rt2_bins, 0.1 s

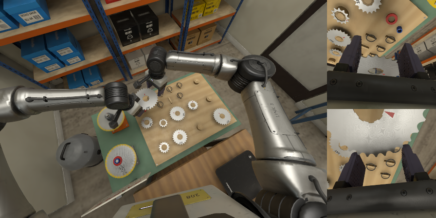R 521 -28 194, -10 13 -99, 79 62 0, 63. L 430 86 192, 11 -13 -99, 78 62 1, 62. Base. Camera 215 -11 686, 35 -7 -93, -19 -98 0

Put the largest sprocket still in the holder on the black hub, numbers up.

0 128 128 128 128 128 128 86 128 128 128 128 128 128 88 128 128 129
